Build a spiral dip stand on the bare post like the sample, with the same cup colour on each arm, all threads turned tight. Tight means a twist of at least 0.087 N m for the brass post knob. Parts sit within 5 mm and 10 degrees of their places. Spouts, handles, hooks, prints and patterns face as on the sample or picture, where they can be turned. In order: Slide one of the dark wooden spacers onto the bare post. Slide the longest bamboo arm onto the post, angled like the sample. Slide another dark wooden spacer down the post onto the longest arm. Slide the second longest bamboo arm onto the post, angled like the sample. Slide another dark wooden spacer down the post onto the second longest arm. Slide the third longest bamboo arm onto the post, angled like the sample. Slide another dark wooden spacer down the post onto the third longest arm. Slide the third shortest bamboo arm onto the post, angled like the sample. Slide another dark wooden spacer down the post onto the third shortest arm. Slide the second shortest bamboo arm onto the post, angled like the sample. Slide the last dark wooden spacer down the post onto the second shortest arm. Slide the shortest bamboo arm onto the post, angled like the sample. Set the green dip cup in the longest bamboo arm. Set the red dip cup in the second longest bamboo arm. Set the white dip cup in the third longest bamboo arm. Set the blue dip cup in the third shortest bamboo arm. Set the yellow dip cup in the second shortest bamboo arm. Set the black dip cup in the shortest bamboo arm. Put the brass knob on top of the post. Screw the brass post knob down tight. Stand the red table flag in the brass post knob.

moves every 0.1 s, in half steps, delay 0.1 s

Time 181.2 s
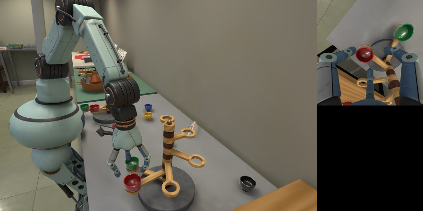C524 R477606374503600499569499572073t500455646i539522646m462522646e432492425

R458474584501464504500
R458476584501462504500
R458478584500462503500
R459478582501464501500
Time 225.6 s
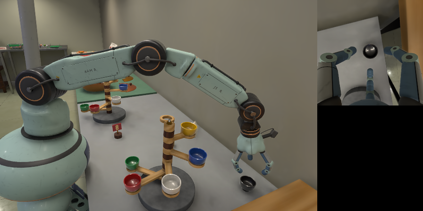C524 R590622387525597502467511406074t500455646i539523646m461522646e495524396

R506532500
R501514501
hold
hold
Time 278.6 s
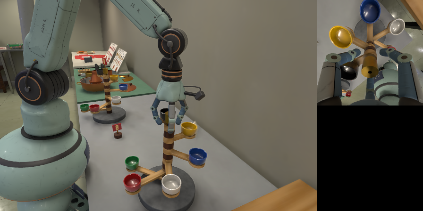C524 R510575384500600500415500447053t500465646i530517646m470517647e441463402

Rt500511500i490495500m510494500
R500500500500502500500t500511500i490494500m509494500
Rt500503499i496497498m505497498
Rt500506497i492495496m509495495
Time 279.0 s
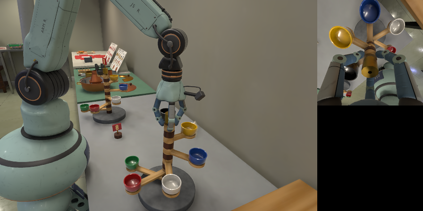C524 R510575384500600500415500448030t500477647i520511647m480512647e441463402

Rt500510495i487493493m514492492
hold
R500500500500498500500t500510496
R500502500
R500504500
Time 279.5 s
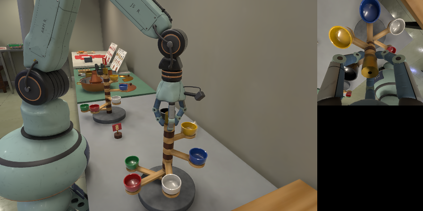C524 R510575384500600500415500447028t500477646i519511645m481511646e441463402

R500508500m512492494
R500510500
R500510500
R500510500
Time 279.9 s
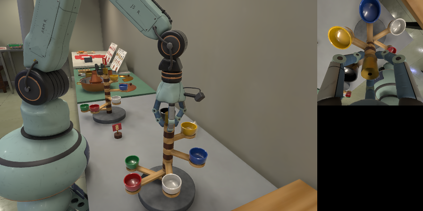C524 R510576384500600500415500447027t500478645i519511645m482511645e442463402

R500512500
R500514500500500500500
hold
hold
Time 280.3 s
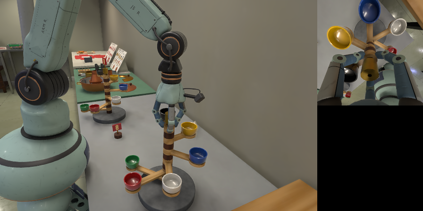C524 R510577384500600500415500447027t500478645i519511645m482511645e442463402

R501500499
hold
hold
R500504500
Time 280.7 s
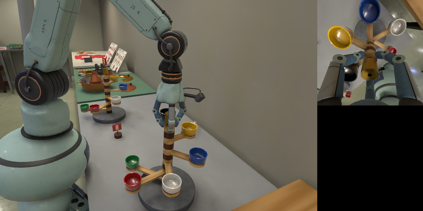C524 R510576384500600500415500447027t500478645i518511645m481511645e442463402

hold
R500500500
Ri489492494
hold
hold
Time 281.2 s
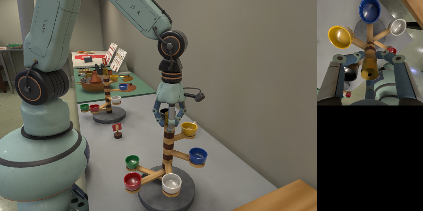C524 R510576384500600500415500447027t500478645i519511645m481511645e442463402

R500500500
hold
hold
hold
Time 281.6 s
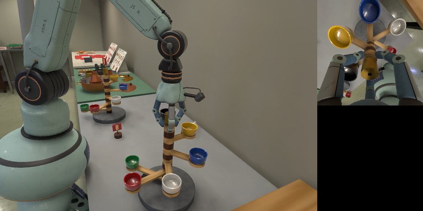C524 R510576384500600500415500447028t500478646i519511645m481511645e442463402

R500508500t500508497i491494496m510494496
R500514500t500503499i496497499m504497499
R500514500t500499500i501500500m499500500
R500508500t500497500i502501500m497501500
R501494501t500495500i504502500m496502500
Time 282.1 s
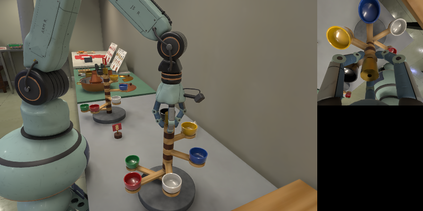C524 R510577384500600500415500447029t500477645i519511646m481511645e442463402

R501474501t500485501i513508501m486508501
R500450500t500480501i518511501m482511501
R497436500m485509501
R490430507499502499500t500492500
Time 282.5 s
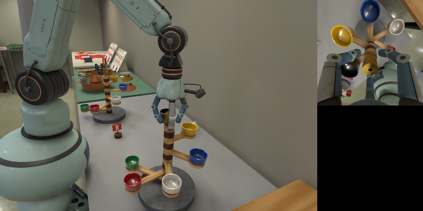C524 R510572384500600500415500447055t500463646i530517646m469517646e439462402

R480434519499504499500
R459458544
R443488565500498503500
R437514576500490503500
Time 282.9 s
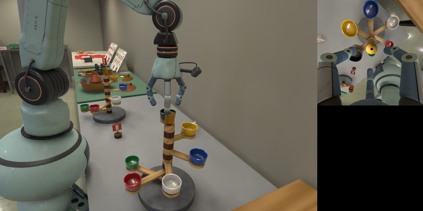C524 R505559389501600499414501449074t500455646i539522646m461522647e428458405

R439532582501482501500
R444542583501474501500
R446548583501468501500
R446552583501466501500
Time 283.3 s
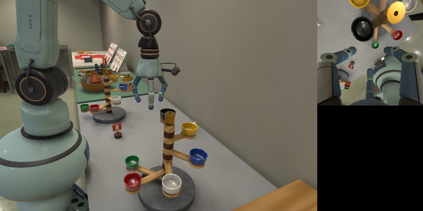C524 R492564406500600499421499439074t500455646i539523646m461522647e418456408

R446552583501462501500
R446554583501458501500
R448556582501458501500
R449556583503454500500
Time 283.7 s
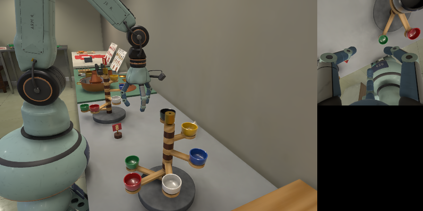C524 R480575424500600498441498419074t500455646i539523646m461522647e417456409

R451556582503452500500
R448558582501450501500
R448558582501450501500
R448558582501448501500
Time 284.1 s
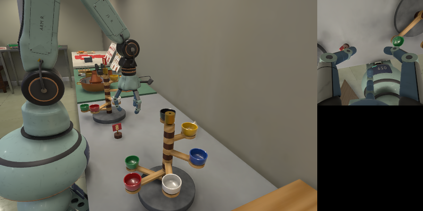C524 R469588441500600498473498404074t500455646i539523646m461522647e423458414

R448560582503448500500
R449562580503450500500
R448564579501450501500
R451566576501452501500
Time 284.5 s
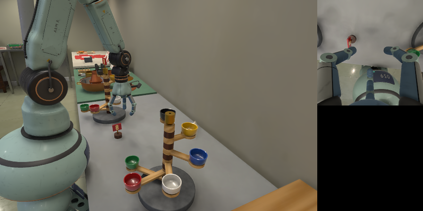C524 R460598456501600498506498400074t500455646i539523646m461522647e431462426

R454566571504456502500
R461564558504464502500
R472560543504474502500
R487546524
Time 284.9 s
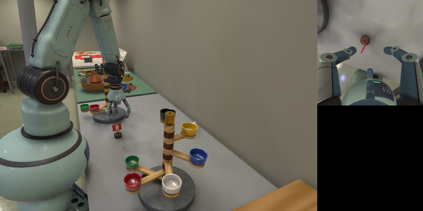C524 R448614473500600499541499409074t500455646i539523646m461522647e435470444

R496530507501496501500
R500514500
hold
hold
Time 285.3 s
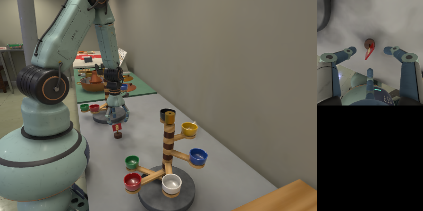C524 R446621476500600500547500412074t500455646i539523646m461522647e438475451

hold
hold
R499512499500502500500t500512500i490494500m510494500
R497524497
R496534496t500512500i490494500m511494500
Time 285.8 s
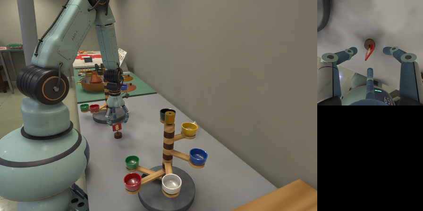C524 R446622475500600500546500411064t500461647i535520647m465520647e438476452

R496538496500502497500t500510500i490494500m510494500
R497536497500502500500t500504499i496497499m505497499
R499528499t500504500i497498500m504498500
R501520499t500503499i497498499m503498499
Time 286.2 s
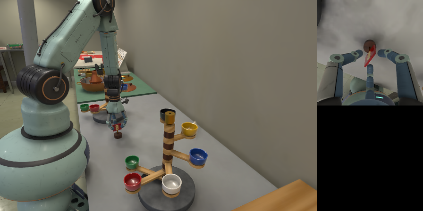C524 R445630475499600500545500411041t500471646i525514646m475514646e441482458

R501514501t500506499i492496498m508496498
Rt500501500i499500500m502499500
R500502500t500503499i495498498m505497498
Rt500498501i502501501m497502501
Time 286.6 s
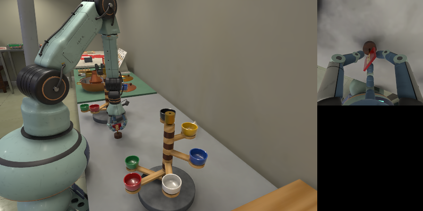C524 R446632475499600500545500411032t500475646i521512645m480512646e443484460

hold
Rt500502501i499499502m501499502
Rt500504501m503498501
Rt500505500i497498500
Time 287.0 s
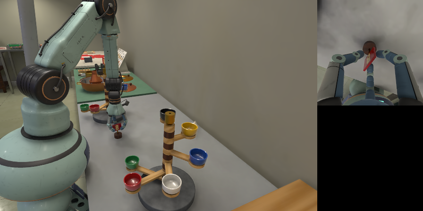C524 R446632475499600500545500411032t500476646i521512647m479512647e443484460

Rt500505500i495497500m505497500
Rt500506500m505497500
Rt500505500i496498500m505497500
Rt500505500i495497500m505497500
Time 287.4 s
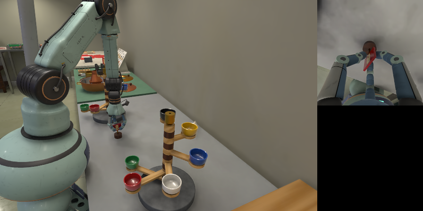C524 R446632475499600500545500411020t500483647i516509647m485509647e443484460

Rt500505500i495497500m505497500
Rt500505500i495497500m505497500
Rt500505500i495497500m505497500
Rt500500499i495497499m502499499
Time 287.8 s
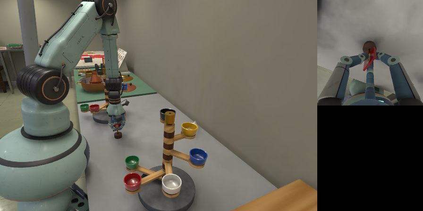C524 R446632475499600500545500411009t500488647i512507647m489506648e443484460

Ri494496499
Rt500500499i494496499
Rt500502500i498499499m503498499
Rt500507497i495497496m507496496
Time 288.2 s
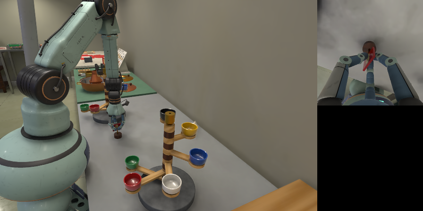C524 R446632475499600500545500411007t500486647i508505648m490506647e443484460

Rt500510495i491494493m511493494
R500498500t500511494i488492492m512492492
R500488500m511492493
R500474500500500497500m510493494
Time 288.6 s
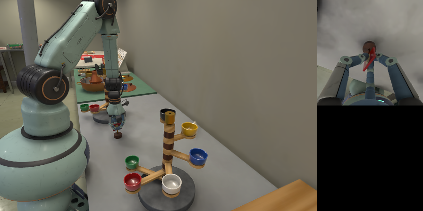C524 R446632475499600500545500411003t500488646i507505646m493505646e443484460

R500456497500500494500i490493493
R505442490499506493500
R518428469497524491500
R533418450496542493500
